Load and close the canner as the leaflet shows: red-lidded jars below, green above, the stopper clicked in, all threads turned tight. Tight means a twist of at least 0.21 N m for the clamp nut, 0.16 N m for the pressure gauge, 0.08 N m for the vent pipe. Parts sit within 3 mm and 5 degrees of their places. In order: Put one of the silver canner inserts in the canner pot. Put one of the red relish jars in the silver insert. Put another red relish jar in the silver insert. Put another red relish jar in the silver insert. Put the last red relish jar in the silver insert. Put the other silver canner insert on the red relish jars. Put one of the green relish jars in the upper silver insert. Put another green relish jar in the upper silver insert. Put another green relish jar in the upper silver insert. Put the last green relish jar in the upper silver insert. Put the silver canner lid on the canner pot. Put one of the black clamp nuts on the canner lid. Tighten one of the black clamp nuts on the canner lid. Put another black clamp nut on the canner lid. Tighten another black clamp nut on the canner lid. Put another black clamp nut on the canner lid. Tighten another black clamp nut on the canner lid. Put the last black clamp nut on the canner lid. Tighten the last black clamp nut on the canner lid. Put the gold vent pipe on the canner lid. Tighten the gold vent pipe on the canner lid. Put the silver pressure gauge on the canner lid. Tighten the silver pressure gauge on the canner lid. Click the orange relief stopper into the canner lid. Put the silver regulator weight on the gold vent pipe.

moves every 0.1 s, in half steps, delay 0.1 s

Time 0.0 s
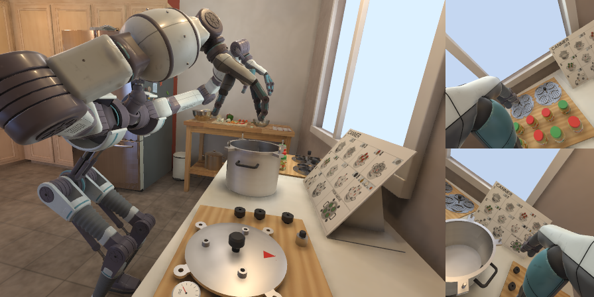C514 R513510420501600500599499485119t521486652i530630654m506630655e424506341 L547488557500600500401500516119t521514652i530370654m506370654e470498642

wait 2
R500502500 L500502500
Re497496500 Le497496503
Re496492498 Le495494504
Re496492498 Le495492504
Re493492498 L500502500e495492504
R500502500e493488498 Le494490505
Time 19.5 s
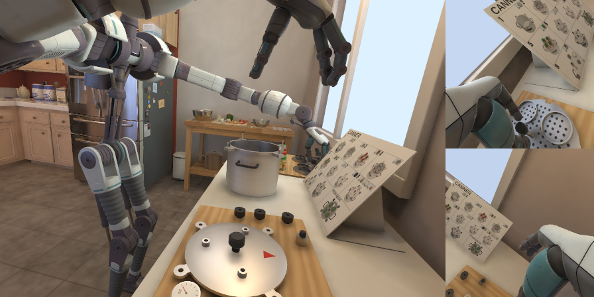C514 R534485362500600500600500491119t521486652i534629654m509630655e410483339 L624569515500600500436500577017t522469653i523417655m509446593e512488587

Lt500494500i501507500
Lt500494500i501506500
Li501506500
Lt500499500i500504500
Lt500493498i500507498m500500499
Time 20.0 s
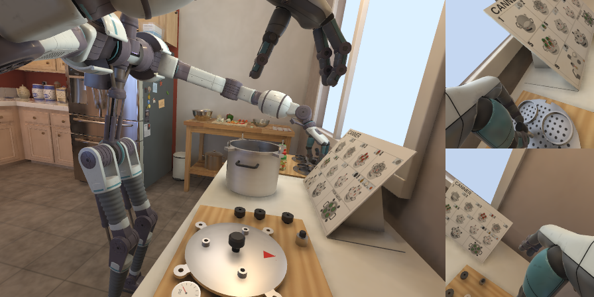C514 R534485362500600500600500491119t521486652i534629654m509630655e410483339 L625569515500600500436500577006t522462654i524425656m509446593e512488587

L500502500500502500500t501487496i502513495m500501496
Lt502482494i503517493
L500498500i503516494m500500496
L500484500t501483495i502517494m500500496
L500466500m500500496e503474513
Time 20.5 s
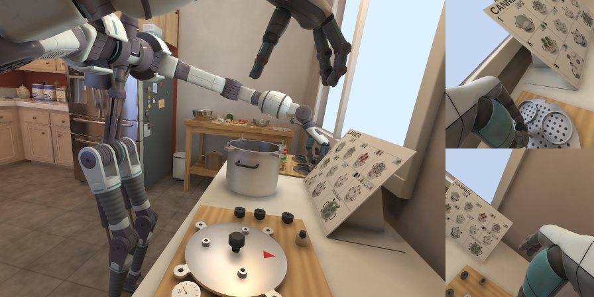C514 R534485362500600500600500491119t521486652i534629654m509630655e410483339 L624569515500600500436500577004t522460653i524426655m509446588e512488588

L495444497m500500496
L485432492
L469424482t502483495m500500496
L454420470
L444420464m500500496e492446540
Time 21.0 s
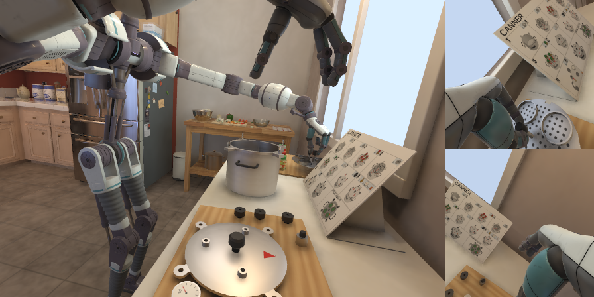C514 R534485362500600500600500491119t521486652i534629654m509630655e410483339 L620552512500600500436500577004t521461653i524426655m509446582e512477597

L441422461e493446535
L440422459498502501500m500499498e492450531
L437428459
L438424461
L438424461501502502500
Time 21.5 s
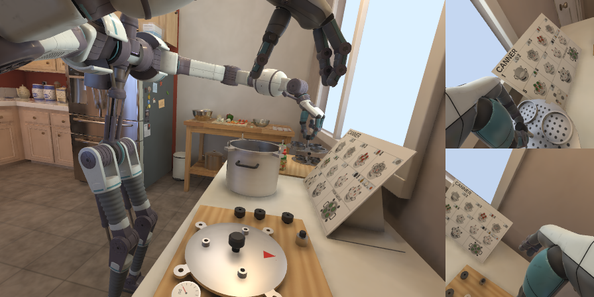C514 R534485362500600500600500491119t521486652i534629654m509630655e410483339 L604532502501600500437501578004t521461653i524426655m509445579e509464605

L436426457e496458511
L433430457500502503500e496458508
L427444454e497464505
L422458448e498472501
L417478444500502500500e500482497
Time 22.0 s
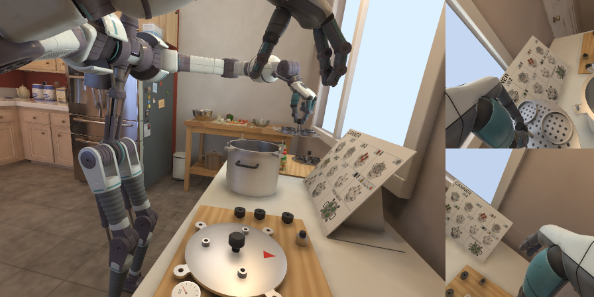C514 R534485362500600500600500491119t521486652i534629654m509630655e410483339 L585515490501600500438500578004t521461653i524426655m509445579e508454608

L413490443e502486493
L413496443500502503500e504488489
L411498444500502503500e507492484
L411498444e509492482
L413498443500502500500e511492475
